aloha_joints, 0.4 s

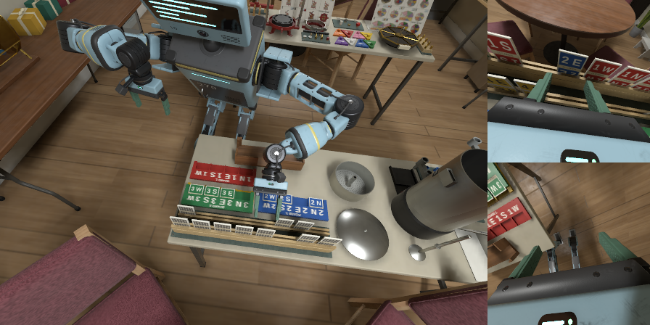R joints 150 38 -88 117 -63 97 -99, 409 -141 242, 0 0 -100, 0 -100 0, 110. L joints 138 67 -115 117 29 -58 86, 626 378 119, 83 17 -53, 20 -98 0, 62. Torso joints 293. Base. Camera 923 343 833, -55 -12 -83, -30 95 6
[2.410, 1.175, -2.013, 2.049, 0.498, -1.013, 1.500, 0.56, 2.620, 0.672, -1.530, 2.045, -1.107, 1.689, -1.733, 1.00, 0.293, 0.000, 0.000, 0.000]

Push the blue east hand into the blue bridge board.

[2.373, 1.167, -2.009, 2.029, 0.423, -0.996, 1.547, 0.56, 2.620, 0.671, -1.530, 2.044, -1.107, 1.689, -1.733, 1.00, 0.293, 0.000, 0.000, 0.000]
